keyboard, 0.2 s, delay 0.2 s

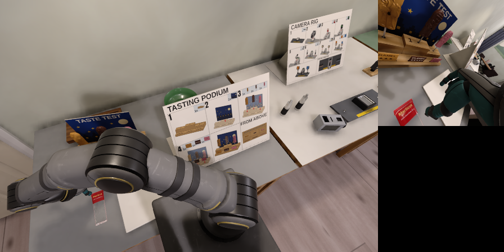R -302 632 189, 0 100 -1, 76 1 65, 37, tips 12 5 105, 13 73 106, 6 36 62. Base. Head -23 55. Camera 722, 0 82 57, 100 0 0

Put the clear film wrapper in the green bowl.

> a4 f19 s6 e3
